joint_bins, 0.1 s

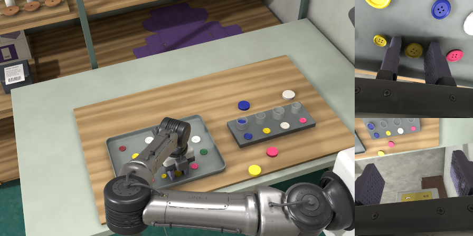R joints 128 7 -101 47 122 -111 42, 581 -75 1285, 0 0 -100, 0 -100 0, 94. L joints 103 72 -119 115 87 -73 48, 433 397 850, 0 0 -100, 10 -100 0, 34. Torso joints 243. Base. Camera -402 622 1949, 68 -19 -71, -32 -95 -5

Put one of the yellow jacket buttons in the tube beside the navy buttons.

128 128 128 128 128 128 128 255 128 128 128 128 128 128 128 1 128 128 128 128
